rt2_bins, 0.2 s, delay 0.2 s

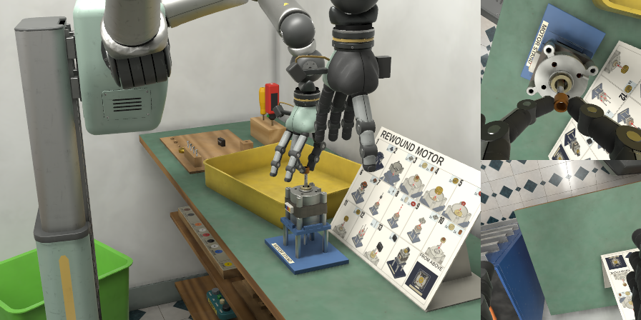R 362 -560 1228, 0 0 -100, 0 100 0, 126, tips 0 -75 145, 23 74 147, 0 74 147, -23 74 147. L 444 -89 1027, 0 0 -100, 87 49 0, 10, tips 0 15 145, 23 -82 143, 0 -13 146, -23 -82 143. Base. Camera 13 -1437 1528, 19 93 -32, 98 -21 -3

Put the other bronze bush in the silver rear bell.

0 128 128 128 128 128 128 0 128 128 128 128 128 128 128 128 128 128 128 128 128 128 126 128 128 128 255 128 128 128 128 128 128 128 128 128 128 128 128 128 128 128
